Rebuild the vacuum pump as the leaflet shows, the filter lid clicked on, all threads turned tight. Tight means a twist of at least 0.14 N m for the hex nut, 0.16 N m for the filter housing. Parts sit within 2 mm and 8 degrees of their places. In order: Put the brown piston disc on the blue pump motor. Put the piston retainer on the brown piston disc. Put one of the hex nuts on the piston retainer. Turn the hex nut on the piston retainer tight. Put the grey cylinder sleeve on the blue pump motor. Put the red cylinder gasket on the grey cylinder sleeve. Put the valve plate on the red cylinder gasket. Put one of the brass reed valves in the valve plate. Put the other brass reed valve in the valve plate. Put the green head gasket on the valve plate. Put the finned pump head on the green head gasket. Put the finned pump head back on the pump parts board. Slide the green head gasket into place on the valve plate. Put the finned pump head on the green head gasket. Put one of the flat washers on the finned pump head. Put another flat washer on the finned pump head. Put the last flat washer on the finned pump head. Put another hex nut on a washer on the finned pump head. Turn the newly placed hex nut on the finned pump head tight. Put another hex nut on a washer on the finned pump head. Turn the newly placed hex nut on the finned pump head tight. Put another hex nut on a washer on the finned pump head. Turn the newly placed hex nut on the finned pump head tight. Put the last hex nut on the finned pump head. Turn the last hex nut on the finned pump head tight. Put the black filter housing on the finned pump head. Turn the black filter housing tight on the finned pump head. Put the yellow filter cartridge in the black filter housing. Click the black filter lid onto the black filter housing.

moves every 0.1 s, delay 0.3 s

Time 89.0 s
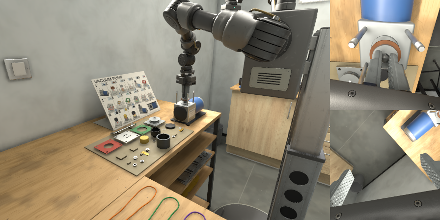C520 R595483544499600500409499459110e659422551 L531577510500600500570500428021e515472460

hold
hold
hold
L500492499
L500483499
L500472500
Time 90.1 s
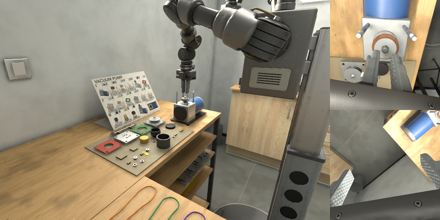C520 R595483544499600500409499459110e659422551 L531566509500600500569500428019e514462455

L471520432
L473528435499499500500
L475532437
L475533438499499500500e466529450
L474533437e464541440
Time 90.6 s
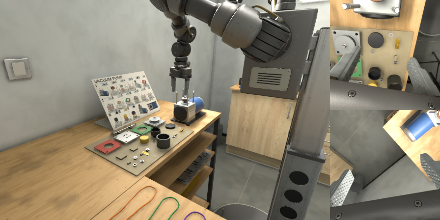C520 R595483544500600500409500459110e659422551 L518566479500600501571501429077e496461431

L474534436500499500500e467549432
L474534437500499500500e475547429
L476533441e485544434
L483532457e491540448
L491529475
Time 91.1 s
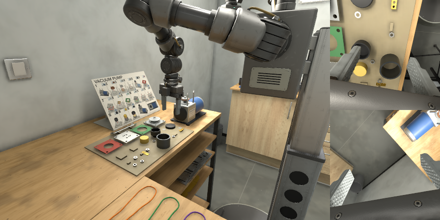C520 R595483544499600500409499459110e659423551 L505582449500600500572500430077e480480401

L496518490
L498508497
L500501500500499500500
hold
hold
